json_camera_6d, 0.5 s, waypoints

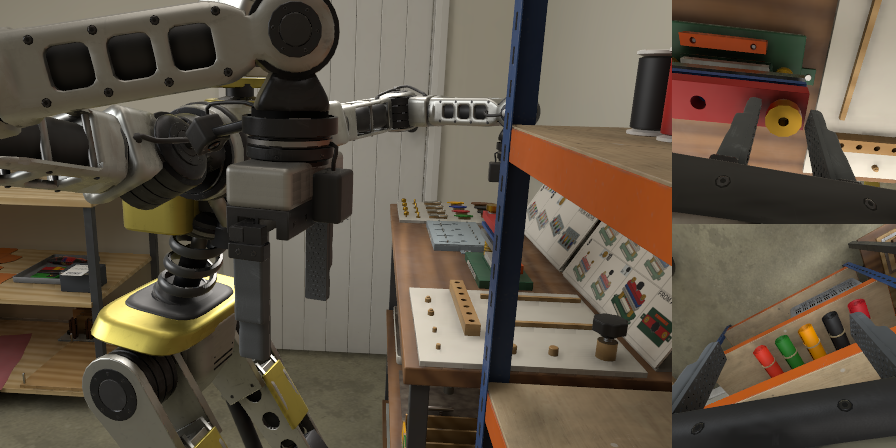R -36 68 462, -2 97 24, 33 -22 92, 110. L 336 -6 1142, -2 97 24, -20 24 -95, 40. Base. Camera 399, 2 -97 -24
{"right": {"position": [-0.036, 0.068, 0.462], "rotation": [-0.944, -0.099, 0.315, 0.330, -0.224, 0.917], "gripper": 0.110}, "left": {"position": [0.336, -0.006, 1.142], "rotation": [0.980, 0.067, -0.186, -0.197, 0.236, -0.952], "gripper": 0.040}, "base": [0.000, 0.000, 0.000]}

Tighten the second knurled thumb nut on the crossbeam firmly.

{"right": {"position": [-0.036, 0.067, 0.463], "rotation": [-0.944, -0.098, 0.316, 0.330, -0.222, 0.917], "gripper": 0.110}, "left": {"position": [0.336, -0.006, 1.142], "rotation": [0.914, -0.080, 0.397, 0.404, 0.231, -0.885], "gripper": 0.003}, "base": [0.000, 0.000, 0.001]}
